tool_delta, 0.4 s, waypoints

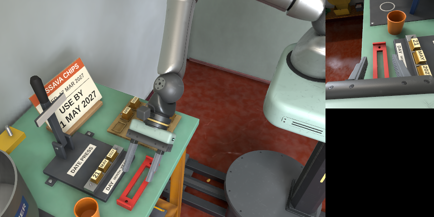R -58 714 461, -34 63 -70, -89 1 45, 56. Camera 767, 0 72 69, 100 0 0

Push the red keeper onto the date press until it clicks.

R472499523499499500500
